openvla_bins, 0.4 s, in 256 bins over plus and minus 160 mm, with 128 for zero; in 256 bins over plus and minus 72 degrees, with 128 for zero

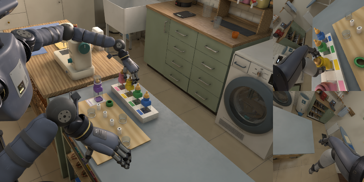R -89 202 768, -4 82 57, 100 0 7, 96, tips 15 -12 123, 21 106 124, 4 106 125, -13 107 122, -28 104 102. L -39 -60 1566, -4 82 57, -77 -39 51, 36, tips 21 -21 124, 23 -73 125, 5 -72 125, -10 -43 56, -22 -42 51. Base. Camera 987, 4 -82 -57

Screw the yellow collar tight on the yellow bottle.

128 128 128 128 128 128 255 128 128 128 128 128 128 128 128 128 128 128 128 128 128 128 128 128 128 128 137 134 58 127 128 128 128 128 128 128 128 128 128 128 128 128 128 128 128 128 128
